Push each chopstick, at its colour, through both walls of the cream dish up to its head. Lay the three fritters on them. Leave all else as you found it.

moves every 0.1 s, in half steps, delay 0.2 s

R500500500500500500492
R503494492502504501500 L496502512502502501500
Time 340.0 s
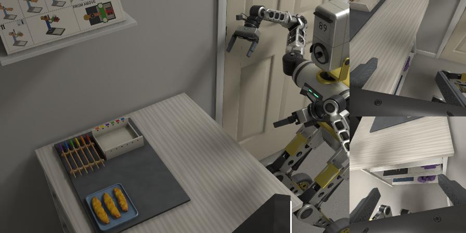C539 R558760683454564439432518571110e640758746 L588764563438566542572526565110e654780501

R508486483506510502477 L488506529505504504500
R513476470512516501500e496468495 L478512551507508508500
R517466458516522502462e485456493 L470516573509512512500
R521462453518526503500e483442487 L464516583510514513500
R522460451516528505462e483430479 L464516583512514511500
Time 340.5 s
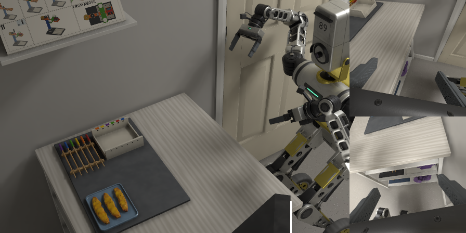C539 R560755676446568450440511580096e639751745 L584766574437560549574527562110e647783503

R522458451515528504500e485420471 L464516583512514511500
R522458451515526504492e490414457 L465518586510512513500
R520464457515522504500e494424455 L465518586512512514500
R517472468510516503500e495442461 L466516585513514512500
R510482480506510502500e495466476 L470514573510512510500
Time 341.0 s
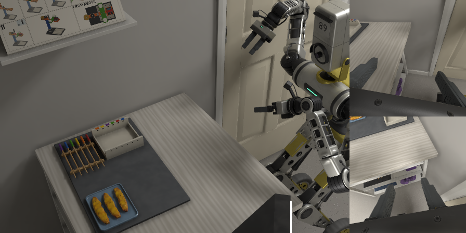C539 R566744663434572477462495593050e636729735 L574771597438547563578530555110e630791513

R503492492 L478512556507508508500
L486506532505506506500
R500500500 L493502512
hold
hold
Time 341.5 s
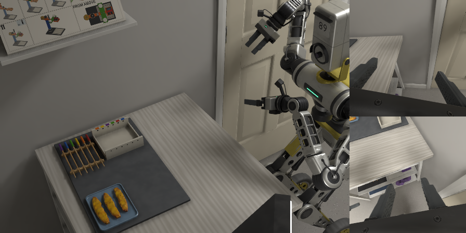C539 R568742661433572482467492594050e635725732 L569773610440539570580532551110e623797520

hold
R500494500 L500494500
R500482500e500482500 L500482500e500480500
R500466500e500464500 L500466500e500464500
R500454500e500456500 L501454498e497454500
R500450500e500458497 L501450498e494454501
R500458500e500462500 L500458500e496458502
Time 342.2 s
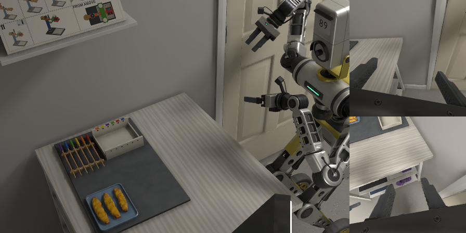C539 R568736661433572482467492594050e635719732 L569768610440539570580532551110e623790520

R500462500e500462500 L500462500e499462502
R500462500e502462501 L500462500e500462500
R500470500e500464503 L500470500e503466500
R500486500e501476506 L500486500e506480499
hold
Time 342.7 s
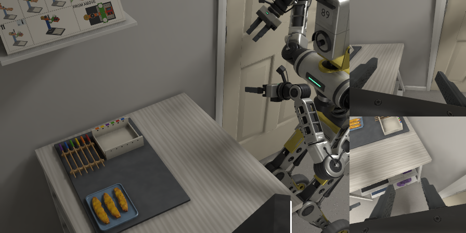C539 R568725661433572482466492594050e635708732 L569756610440539570580532551110e623779520

R500500500
hold
hold
hold
B505500504
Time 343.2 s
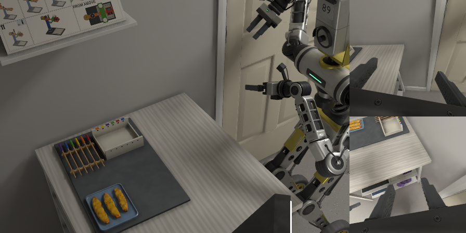C539 R568724661433572482467492594050e635707732 L569755610440539570580532551110e624779520

B516500513
B529501523
B541501532
B550502540
R497500498 L498500499 B557502545
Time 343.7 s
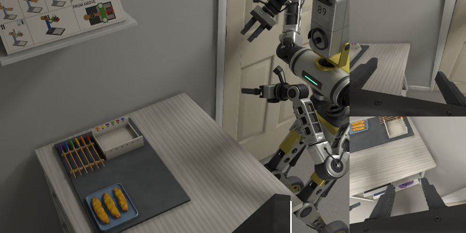C539 R556724650434572478461492592050e618707725 L560755599436539566577532556110e620779513

L500500497 B560503549
B561503550
B560503548
B555502544
B548502538
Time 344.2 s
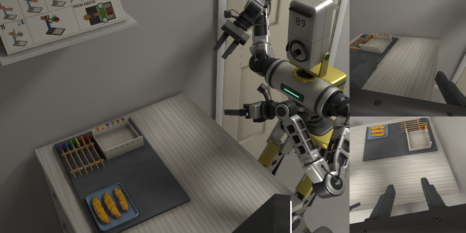C539 R525724615439572466444492583050e573707700 L539755566425539553565532569110e614779492

B538501531
B526501522
B514500512
R504498505 L502498504 B504500505
B499500506
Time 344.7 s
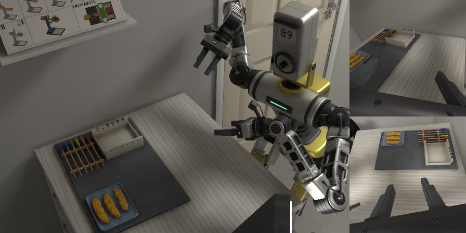C539 R510724592443572460436492576050e549706682 L530755545420539545558531575110e612779479

B498500514
B500500523
R500502497 B501500530
B501500537
B500500544
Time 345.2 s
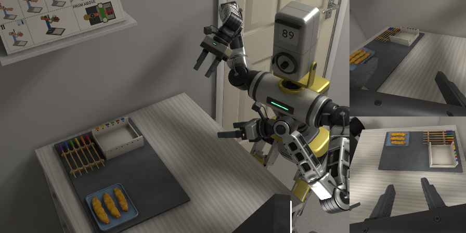C539 R511724586446572456431492572050e544707679 L533755541417539540553532579110e620779480

L501500498 B500500551
B500500557
B500500562
B500500566
L500500500500498500500 B500500571
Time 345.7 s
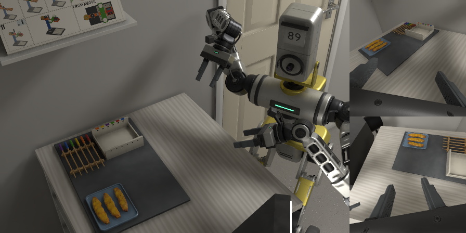C539 R515724568456572446418492557050e528707665 L546755527411539522536532588110e643779486

R501500498 B500500575
B500500577
B500500579
B500500581
B500500582
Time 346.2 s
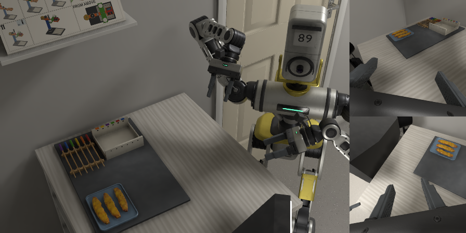C539 R526724543473572436405492531050e511706640 L567755513408539495508532595110e672779501

B500500582
B500500581
B500500579
B500500577
B500500574
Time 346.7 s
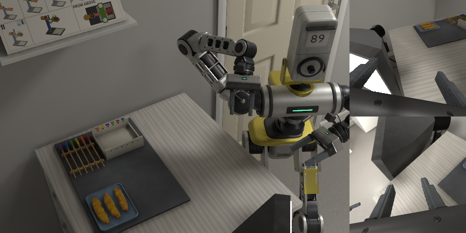C539 R546724521494572431400492500050e502706609 L594755506414539467478532592110e697779527

B500500571
B500500567
B500500562
B500500556
B500500550
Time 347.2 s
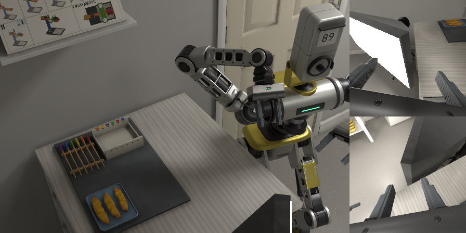C539 R567724508513572432404492474050e501706581 L618755506426539445455532583110e712779554

B500500543
B500500536
R497500500 B500500530
B500500523
B500500514
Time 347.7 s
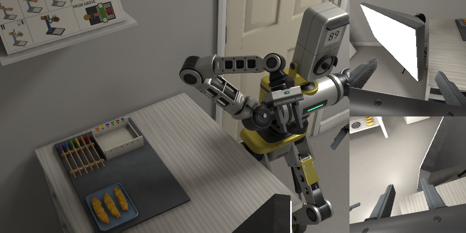C539 R581724504523572435409492459050e505707565 L632755509436539434442532575110e717779571

L497500500500502500500 B500500506
B493500502
B480500500
B466500500
B461500500
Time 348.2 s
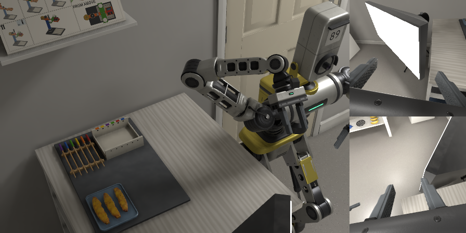C539 R582724505525572436410492456050e503707565 L632755513437539433441531574110e716779577

B467500500
R501500498 B482500500
B496500496
B502500486
B502500472
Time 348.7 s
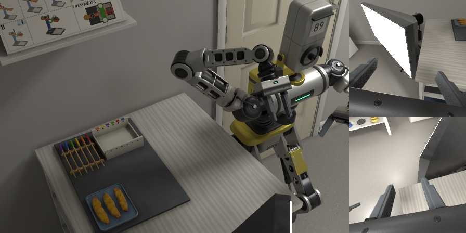C539 R574724518525572435410492457050e496707577 L624755525437539433441532574110e708779589

R496500502 L497498500 B501500460
B500500449
B500500440
B500500433
B500500429
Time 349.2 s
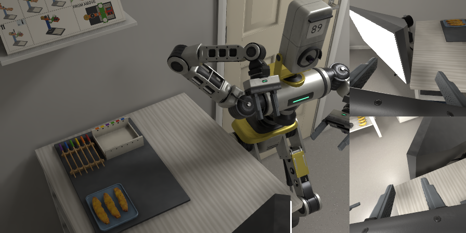C539 R560724522514572432404492472050e492707594 L611755521427539444454531583110e704779570

B499499427
B499499426
B500500428
L500500500 B500501433
B500500441
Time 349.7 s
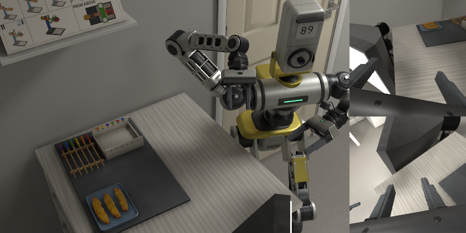C539 R537724536495572431400492499050e492707623 L585755520414539467479532592110e688779541

B500500450
B500500460
B500500471
B500500484
R501500498 L503500500
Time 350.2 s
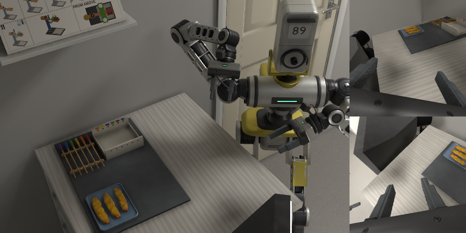C539 R525724547482572433402492517050e496707641 L570755523410539483495532595110e675779526

hold
hold
hold
R482514504504496501500e471518488 L482506504496502502500
R463528509509492504500e443540479 L463514509491506506500
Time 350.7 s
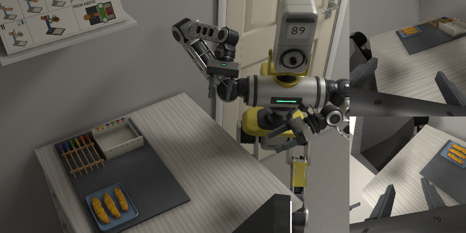C539 R525724548482572433402492518050e497707642 L569755524410539483496532595110e675779525

R436546514515490507500e431562478 L438524516487510510500
R423556519520488507500 L424528520483512512500
R417562520521484509500e444586488 L419530521480514513500
R416564521522484511500e463580499 L419530521480514513500
R417562523522484511500e480570510 L420530522482514514500
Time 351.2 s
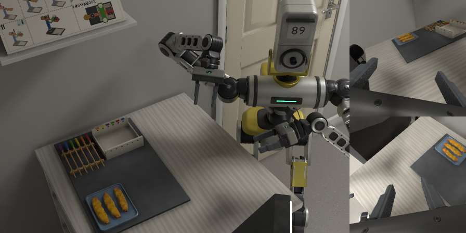C539 R508736552485580442401485505050e480725637 L553761528405529488502544590110e663787526

R417562523523484510500e493558520 L420530522482514514500
R415562523523486510500e506544532 L420532522482512514500
R414558527520486510500 L423530522482512514500
R413554535520488510500 L437524517484510511500
R413552542518488509500 L456516512490508507500
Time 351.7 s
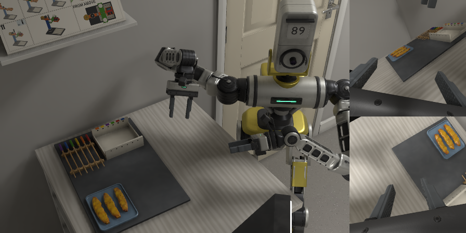C539 R485753558485589457404477486050e479740643 L530770534401515496506560580110e648795529

R413548545517488508500 L478508506495504504500
R414546547517488508500
R414548547518488509500
R414548547518490509500e510508513
R415546546517490508500e504516508
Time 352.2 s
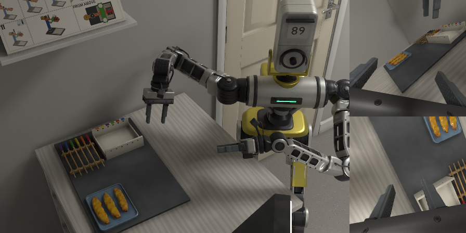C539 R462767570483594471408474470050e485743651 L524772536401511499507564577110e644796530

R415546546517488508500e500512503
R415546546517488508500e500502500
R417546543517488508500e498498499
R432536536514492508500e495498494
R451524525511494506500
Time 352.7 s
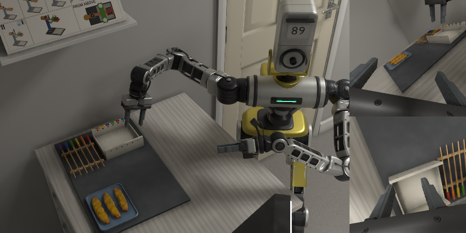C539 R439780582480597484414474456050e485745652 L524772536401512499507564577110e644796530

R475512513
hold
hold
hold
R495516494
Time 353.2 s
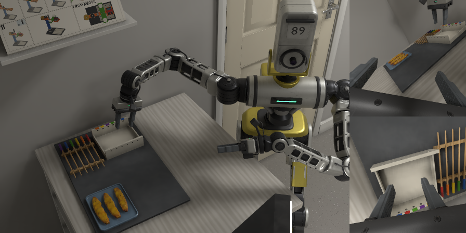C539 R432784586478597488416474452050e484745651 L524772536401512499507564577110e644796530

R491536488
R486556482
R484566478
R488562476e485512483
R496550479e487514485
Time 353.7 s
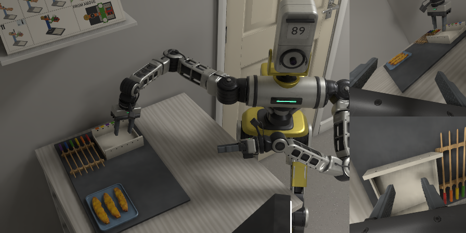C539 R429795582478597488416474452050e482746648 L524772536401512499507564577110e644796530

R503532480
R509518479
R515506471
R524504455
R537502435
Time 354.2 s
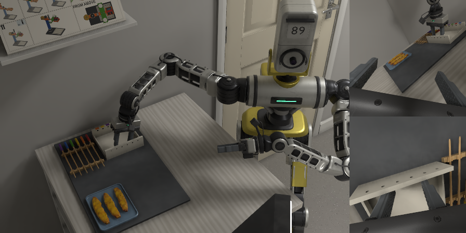C539 R429803577477597489416474452050e479748645 L524772536401512499507564577110e644796530

R546498417 L502500497
R549498409
R553496407e470512447
R553498410
R551498410 L500500500
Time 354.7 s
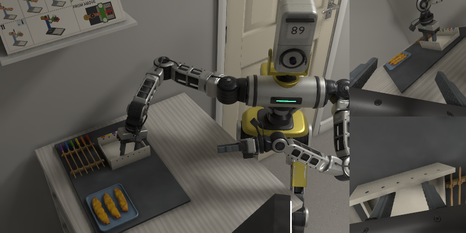C539 R439803559477597489416475453050e472748634 L524772536401512499507564577110e644796530

R553500407
R553498407
R553496407
R552496409
R552498409
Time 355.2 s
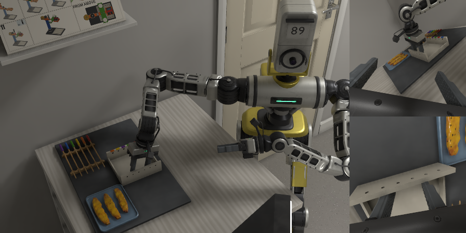C539 R451803537477597489416475453050e466751615 L524772536401512499507564577110e644796530

R555498408
R555500408
R552498412
R546496420e508502420
R541496430e512500434
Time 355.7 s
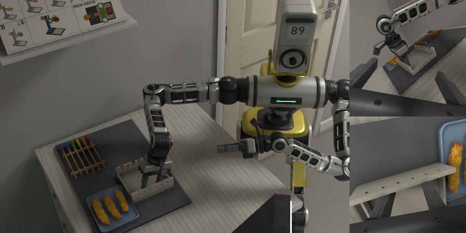C539 R463804515477597489416475453050e465755592 L524772536401512499507564577110e644796530

R533496447
R525498464
R515498481
R508498489
hold
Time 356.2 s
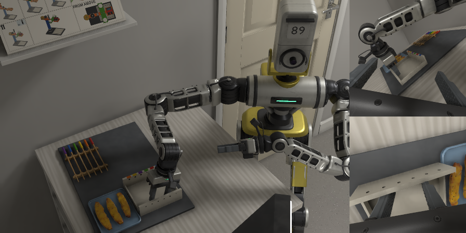C539 R470803505477597488416474453050e467755581 L524772536401512499507564577110e644796530

hold
R503490502
R503476510
R504452518
R503436525500500500491
R492438537
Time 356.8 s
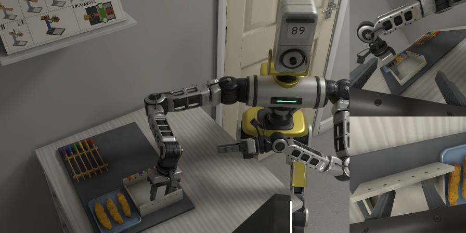C539 R470800506477597488416474452050e467754583 L524772536401512499507564577110e644796530

R476452547499500502488
R454474563
R436492577499500502500
R430502582499502504500
R429502584499502504492
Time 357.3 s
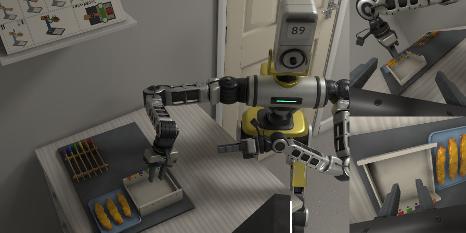C539 R463787519476596487416473453031e465752598 L524772536401511499507564577110e644796530

R429502584
R429502584498500503491
R430502582e516504578
R430500582499502504500
R429502584
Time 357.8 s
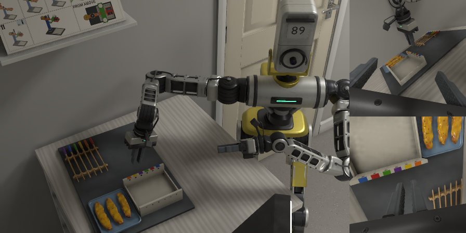C539 R444788543473595485417469454014e468751623 L524772536401512499507564577110e644796530

R429502584499502504500
R430500582
R430500582499500502500e520508540
R429500584498500503500
R429500584499502504500
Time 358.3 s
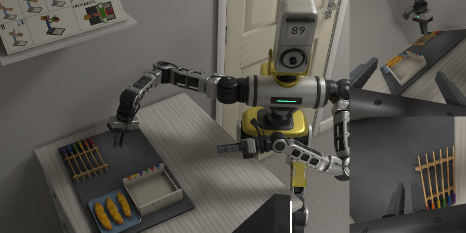C539 R424788566470594484417466455014e474752638 L524772536401512499507564577110e644796530

R430500582499502504500
R432500579
R445500566498502503500e502506507
R459498547e502508501
R479500524500500503500
